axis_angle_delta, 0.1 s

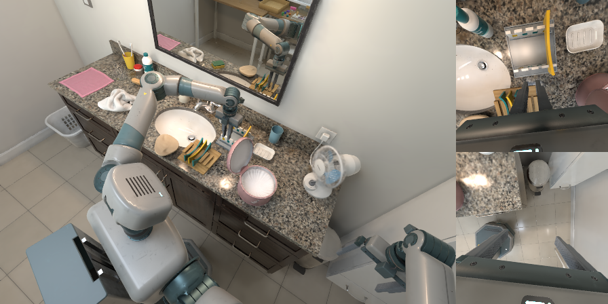R 509 -513 253, 0 0 -100, 0 -100 0, 128. L 635 249 120, 1 -1 -100, 26 -96 1, 20. Base. Camera 62 -258 984, 47 39 -80, 74 -67 10

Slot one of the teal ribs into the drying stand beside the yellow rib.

right position: 0.0 0.0 0.0
left position: -6.7 2.3 -1.2; rotation: 0.10 0.89 -0.45 0.9
base: 0.0 0.0 0.0
